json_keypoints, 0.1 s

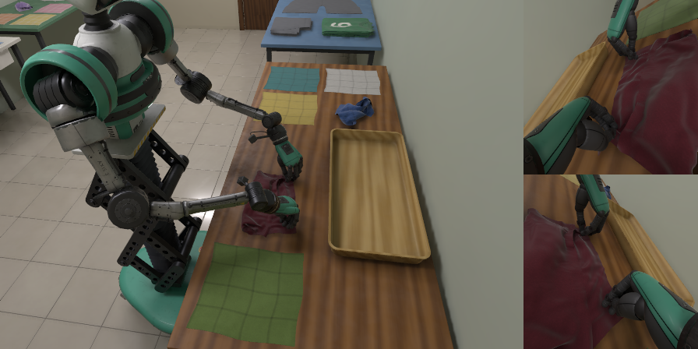R 497 -95 799, 1 1 -100, 71 71 2, 0, tips 14 60 119, 23 47 124, 4 42 122, -13 47 122, -27 49 109. L 489 122 797, 1 -1 -100, -71 70 -1, 0, tips 14 -47 122, 21 -55 125, 4 -56 125, -13 -51 122, -28 -53 110. Base. Camera 575 -858 1680, -14 74 -66, 99 15 -3
{"right": {"points": [494.9, -96.0, 919.1, 489.5, -102.1, 798.9, 503.6, -87.9, 799.3], "thumb": [13.8, 60.3, 118.7], "index": [22.5, 47.4, 124.5], "middle": [4.0, 42.3, 122.3], "ring": [-12.8, 47.2, 121.8], "little": [-27.2, 48.9, 109.3]}, "left": {"points": [487.1, 122.6, 916.7, 481.4, 128.9, 796.6, 495.6, 114.8, 796.8], "thumb": [13.9, -46.8, 121.6], "index": [20.7, -55.1, 124.8], "middle": [3.7, -56.3, 124.7], "ring": [-12.7, -51.1, 121.8], "little": [-27.5, -53.4, 109.6]}, "base": [0.0, 0.0, 0.000]}

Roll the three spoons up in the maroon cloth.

{"right": {"points": [495.0, -96.0, 924.1, 489.4, -101.9, 804.0, 503.7, -88.0, 804.3], "thumb": [15.3, 42.7, 123.7], "index": [21.4, 52.0, 124.8], "middle": [4.1, 52.1, 125.1], "ring": [-12.8, 53.8, 121.8], "little": [-28.2, 55.0, 109.3]}, "left": {"points": [486.9, 122.8, 920.6, 481.2, 129.0, 800.5, 495.4, 115.0, 800.8], "thumb": [18.1, -65.8, 111.6], "index": [19.8, -41.2, 118.8], "middle": [4.8, -49.5, 121.6], "ring": [-12.7, -51.0, 121.8], "little": [-27.5, -53.3, 109.6]}}
